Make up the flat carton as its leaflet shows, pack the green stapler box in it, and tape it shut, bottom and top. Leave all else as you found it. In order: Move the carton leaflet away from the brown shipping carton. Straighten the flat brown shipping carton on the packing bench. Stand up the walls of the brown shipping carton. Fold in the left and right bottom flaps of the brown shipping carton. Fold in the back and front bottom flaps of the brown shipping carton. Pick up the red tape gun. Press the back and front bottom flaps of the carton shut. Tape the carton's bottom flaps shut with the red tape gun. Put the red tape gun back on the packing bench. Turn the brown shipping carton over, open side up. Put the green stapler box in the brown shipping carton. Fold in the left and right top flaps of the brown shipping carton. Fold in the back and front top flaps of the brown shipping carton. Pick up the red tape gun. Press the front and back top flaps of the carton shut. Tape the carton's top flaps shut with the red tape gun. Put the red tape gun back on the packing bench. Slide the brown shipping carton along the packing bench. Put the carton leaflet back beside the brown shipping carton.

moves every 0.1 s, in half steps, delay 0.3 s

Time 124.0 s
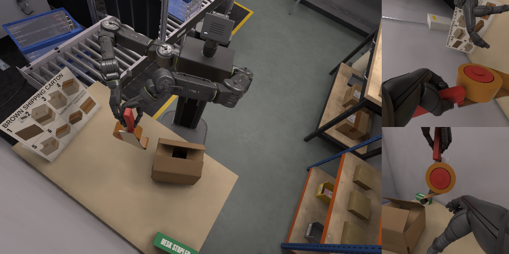C561 R473717374557579476477487404081t512489603i518590604m503589605r490590602l477587586e430699476 L476674336493571430598493483015t510478604i518450605m502449605r490449602l476449591e570665376

R658514439498480499500e505524316 L505496503500500500500
R648512430500482498500
R641512421500484500500
R637512418498484500500 Lt504457476l501503500
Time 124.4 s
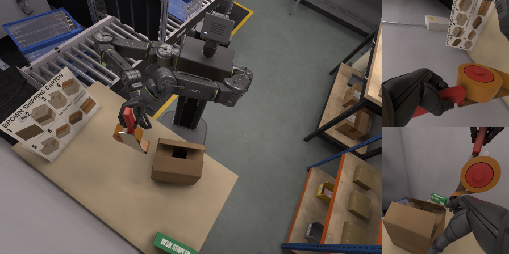C561 R499720368560579483489487401081t512489603i518590604m503589605r490590602l477587586e428704451 L476673334492569428598492482015t510478604i518450605m502449605r490449603l476449591e570665376

R634512416498486500500
R634514414498486500500
R632514415498486500500e591514363
R628516416498488500500e594510379 Lt505457476l501504499
